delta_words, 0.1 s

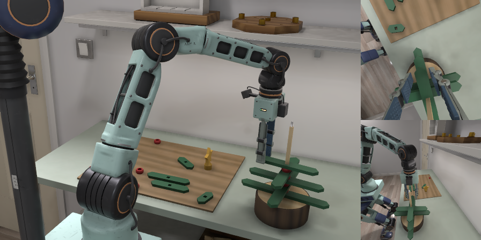R 259 554 1107, 0 100 0, 51 0 86, 44. Base. Camera 746, 1 38 93, 100 -2 0

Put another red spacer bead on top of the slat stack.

R left 20 up 13 away 8 tipaway 0
